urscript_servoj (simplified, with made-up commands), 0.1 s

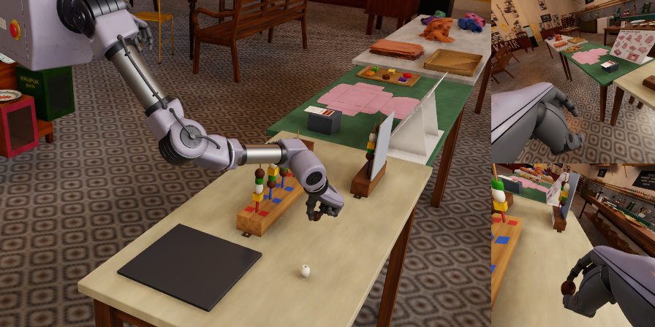R joints 10 38 67 55 -46 -4, 498 -548 76, 3 24 -97, 98 -22 -2, 11, tips 14 28 124, 22 64 125, 5 43 67, -12 41 59, -27 38 54. L joints 18 40 108 46 -82 35, 549 400 333, 4 -37 -93, -97 -23 6, 18, tips 15 -24 124, 22 -69 126, 5 -44 74, -11 -40 66, -27 -38 59. Torso joints 590. Base. Camera -579 -1373 857, 62 65 -43, 74 -67 6
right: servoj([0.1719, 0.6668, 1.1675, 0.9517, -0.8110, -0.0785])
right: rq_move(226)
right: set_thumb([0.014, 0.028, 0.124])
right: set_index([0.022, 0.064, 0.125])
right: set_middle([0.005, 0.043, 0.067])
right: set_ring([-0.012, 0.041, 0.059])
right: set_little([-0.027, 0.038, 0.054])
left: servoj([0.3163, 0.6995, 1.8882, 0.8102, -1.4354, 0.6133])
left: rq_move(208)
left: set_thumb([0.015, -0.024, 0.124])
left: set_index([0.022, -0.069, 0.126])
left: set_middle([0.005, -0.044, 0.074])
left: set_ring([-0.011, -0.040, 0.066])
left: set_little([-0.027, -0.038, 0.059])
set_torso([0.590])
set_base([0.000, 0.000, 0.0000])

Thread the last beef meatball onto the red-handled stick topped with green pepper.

right: servoj([0.1894, 0.6257, 1.3000, 0.8148, -0.9022, 0.0725])
right: rq_move(255)
right: set_thumb([0.016, 0.035, 0.122])
right: set_index([0.021, 0.057, 0.123])
right: set_middle([0.005, 0.043, 0.064])
right: set_ring([-0.011, 0.041, 0.057])
right: set_little([-0.027, 0.039, 0.052])
left: set_thumb([0.015, -0.023, 0.124])
set_base([0.000, 0.000, -0.0001])
